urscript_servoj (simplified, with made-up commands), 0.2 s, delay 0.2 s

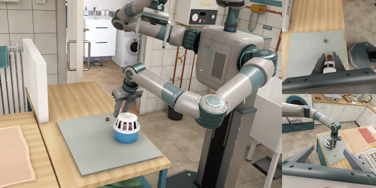R joints 96 50 -46 141 -81 88 37, 443 -131 408, 47 50 -73, 82 -56 14, 128. L joints 74 18 -73 93 -99 80 -18, 616 -65 93, 1 -39 -92, -100 -2 0, 33. Torso joints 746. Camera 1203 948 703, -52 -76 -39, -84 53 9
right: servoj([1.6820, 0.8648, -0.7947, 2.4588, -1.4086, 1.5398, 0.6433])
right: rq_move(0)
left: servoj([1.2864, 0.3101, -1.2816, 1.6207, -1.7194, 1.3931, -0.3074])
left: rq_move(189)
set_torso([0.746])

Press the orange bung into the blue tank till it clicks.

left: servoj([1.2894, 0.3059, -1.2815, 1.6171, -1.7173, 1.3957, -0.3063])
left: rq_move(255)
